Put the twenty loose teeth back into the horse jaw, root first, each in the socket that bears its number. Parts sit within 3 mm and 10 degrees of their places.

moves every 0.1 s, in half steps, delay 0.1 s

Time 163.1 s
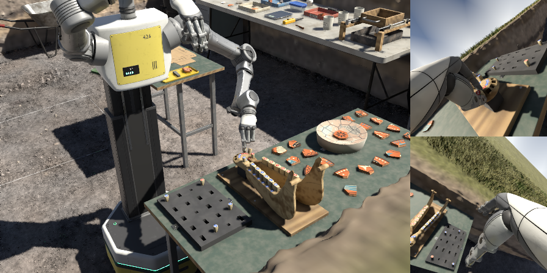C531 R484610588500600500548500412104t509490633i525612635m507613635r489613631e395578573 L528739627495587452503548587005t516465634i517436636m507452568r489454560e535688757

Lm500503505r500502506
Lt500502500m500501507r500503507
Lm500500504r500501506
Lm500500502r500500505
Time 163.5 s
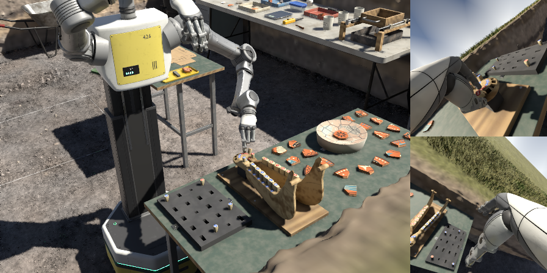C531 R484610588500600500548500412104t509490633i525612635m507613635r489613631e395578573 L528739627495587452503549587012t515470634i516429636m507454574r489457567e535688757

L497494503m500500502
L498478511m500500502r500500502
L496464517500498502500m500500502
L475458506504492509500m500500502
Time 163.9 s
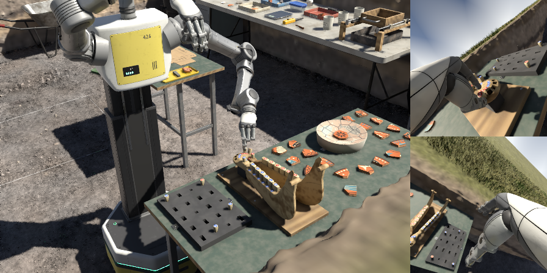C531 R484610588500600500548500412104t509490633i525612635m507613635r489613631e395578573 L528736628495587452503549587012t515470634i516429636m507454576r489456571e535687758

L451462485508486519500m500500502
L436480461512484526500m499500502
L428500447513482528500m499499502
L429508442513482528500e495562425
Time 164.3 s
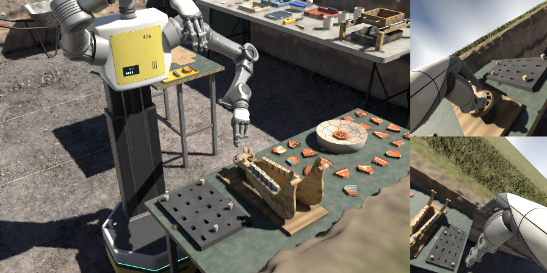C531 R484610588500600500548500412104t509490633i525612635m507613635r489613631e395578573 L517731623486589457487542590012t515470634i516429636m507454579r489456571e537687755

L434512445515480527500e489560425
L437516449515480529500m500500501
L437518451513482530500
L437522451513482528500
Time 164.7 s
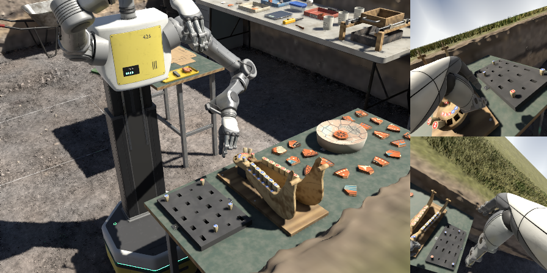C531 R484610588500600500548500413104t509490633i525612635m507613635r489613631e395578573 L503735612472589463466527590012t515470634i516429636m506453580r489456571e534701739

L437526449513480528500
L436536447513480528500
L437546451512482526500
L453558466511486520500e447540459
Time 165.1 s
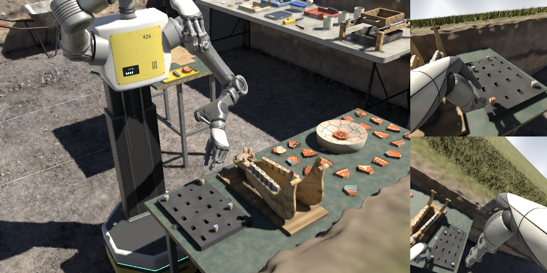C531 R484610588500600500548500412104t509490633i525612635m507613635r489613631e395578573 L489742600458585467450509586012t515470634i516429636m507453580r489456571e522715725

L475562481507488515500e461526480
L490552492
L498538500500498502500
L499518502
